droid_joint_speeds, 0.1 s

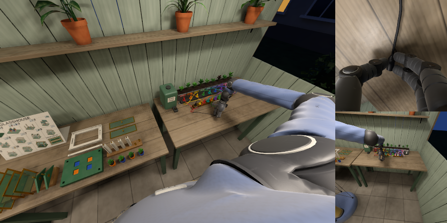R joints 30 74 -48 82 -72 -12 125, 585 -764 876, -1 0 -100, 82 -57 -1, 7, tips 0 -16 176, 15 14 177, -15 14 178. Torso joints 920. Base. Camera 127 -42 1734, 61 -26 -75, -40 -92 0

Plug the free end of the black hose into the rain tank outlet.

[0.12, -0.02, -0.12, -0.02, 0.01, 0.03, -1.62, 1.00, 0.000, 0.027, -0.009, 0.000, -0.019, -0.005, 0.000, -0.019, -0.004, 0.000, 0.000, 0.000, 0.00]
